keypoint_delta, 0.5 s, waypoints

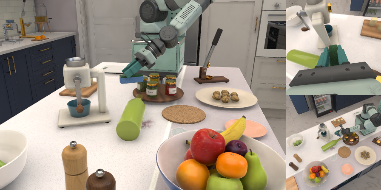R -66 275 1023, -76 60 -23, -29 0 96, 28. Camera 434, 0 34 94, 100 1 0

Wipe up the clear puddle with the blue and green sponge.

R566501423531498461515498435
